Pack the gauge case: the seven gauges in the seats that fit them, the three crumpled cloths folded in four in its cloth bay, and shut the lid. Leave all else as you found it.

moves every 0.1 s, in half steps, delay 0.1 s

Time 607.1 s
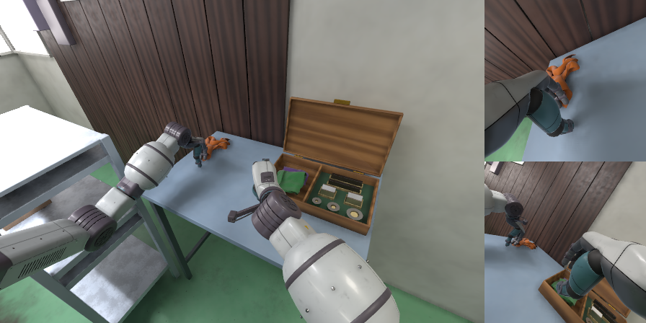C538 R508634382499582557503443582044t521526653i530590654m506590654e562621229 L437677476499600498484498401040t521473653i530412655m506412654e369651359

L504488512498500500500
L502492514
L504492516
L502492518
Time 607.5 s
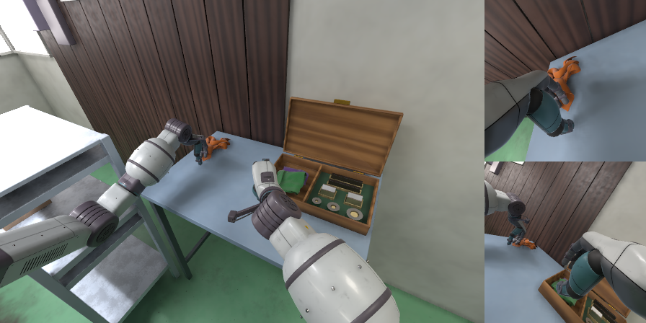C538 R508634382499582557503443582044t521526653i530590654m506590654e562621229 L438675478499600497483497401041t521473653i530412655m506411654e371648361

L502494514
L501496510
hold
L500498502
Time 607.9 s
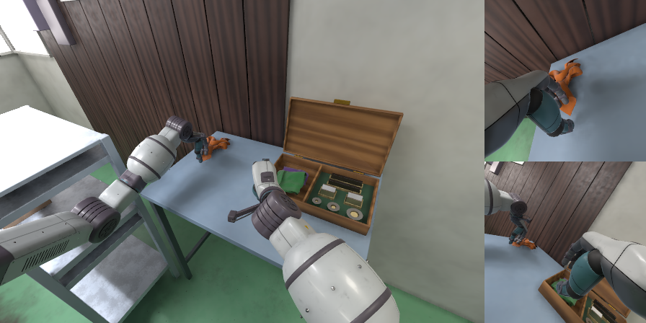C538 R508634382499582557503443582044t521526653i530590654m506590654e562621229 L438674481499600497483497401041t521473653i530412655m506411654e373645363

hold
hold
L498504498
L497506494
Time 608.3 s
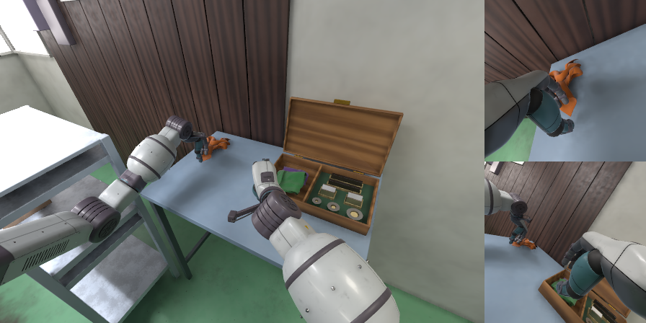C538 R508634382499582557503443582044t521526653i530590654m506590654e562621229 L438674481499600497483497401041t521473653i530412655m506411654e373645363

L495508491
L494510489
L494514489
L495514491
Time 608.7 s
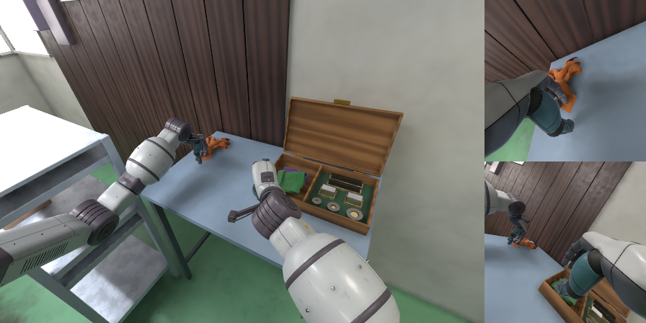C538 R508634382499582557503443582044t521526653i530590654m506590654e562621229 L437676479499600498483497401041t521473653i530412655m506411654e371647362

L497512492
L497508496
L500506498
hold
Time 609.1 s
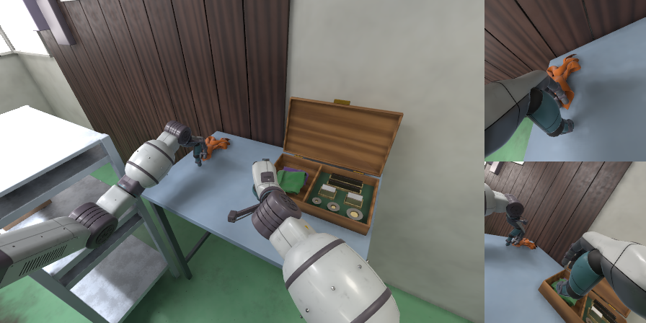C538 R508634382499582557503443582044t521526653i530590654m506590654e562621229 L436678478499600498483497401041t521473653i530412655m506411654e370649361

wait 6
L500504500
hold
Li500501500
hold
hold
L495504495
L486504488
L479502483i499500500
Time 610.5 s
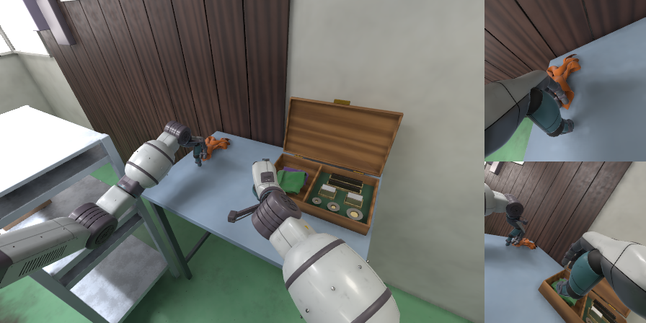C538 R508634382499582557503443582044t521526653i530590654m506590654e562621229 L436678477499600498483498401041t521473653i530412655m506411654e370650360

L477502481
L477502481
L477502481
L477502479
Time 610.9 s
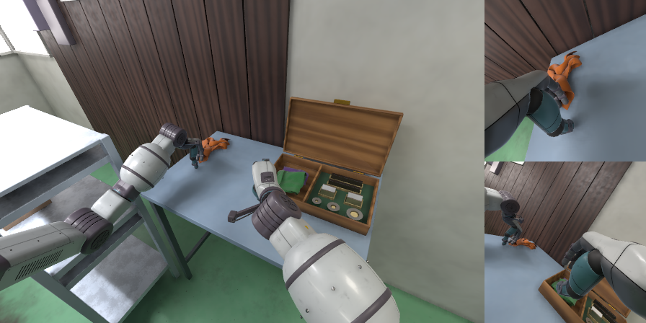C538 R508634382499582557503443582044t521526653i530590654m506590654e562621229 L432678473499600498483498401041t521473653i529412654m506411654e364654357

L477502479i501500500
L477502479
L477502481
L477502481
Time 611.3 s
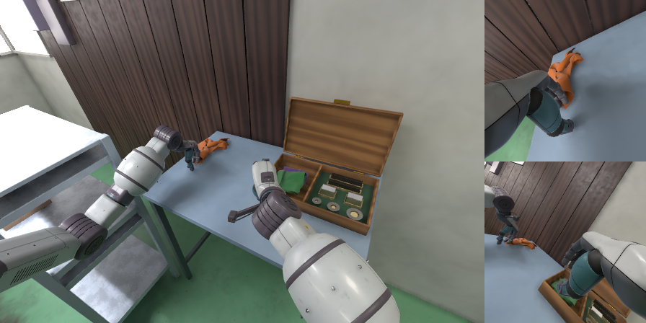C538 R508634382499582557503443582044t521526653i530590654m506590654e562621229 L428678469499600498483498401041t521473653i530412654m506411654e360656355

L479502481
L479504481
L479502481
L477502481
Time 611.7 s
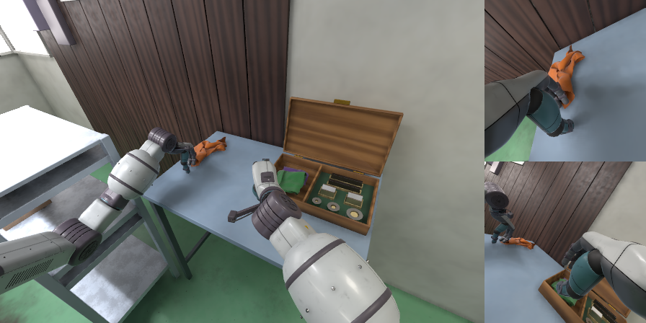C538 R508634382499582557503443582044t521526653i530590654m506590654e562621229 L423678465499600498483498401041t521473653i530412654m506411654e355659352

L477502481
L477502481
L479502479
L484502484
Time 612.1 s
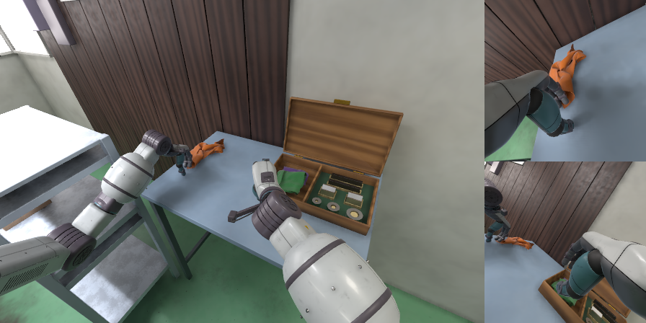C538 R508634382499582557503443582044t521526653i530590654m506590654e562621229 L419678461499600498483498401041t521473653i530412654m506411654e351661349

hold
Li499501501
L500502500
hold
